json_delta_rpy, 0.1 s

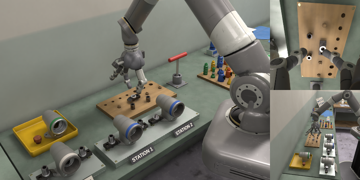R 569 -230 932, -1 0 -100, 92 -40 -1, 40, tips 0 -33 176, 30 122 159, 0 30 178, -30 124 157. Camera 28 748 1567, 42 -76 -50, -89 -46 -5

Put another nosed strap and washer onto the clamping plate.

{"arm": {"position": {"x": 5.9, "y": -8.2, "z": -8.8}}}
